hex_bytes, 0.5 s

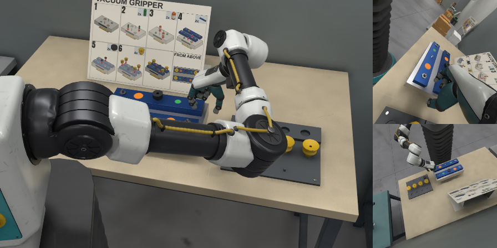R 47 780 912, 0 100 0, -95 0 30, 30, tips 15 16 124, 15 78 126, 6 44 74, -10 40 66, -22 39 59. Base. Camera 938, 0 68 73, 100 1 0

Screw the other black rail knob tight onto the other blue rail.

93F432AEF8197ED3BEB15800800800800800800800800800800800800800800800800800800
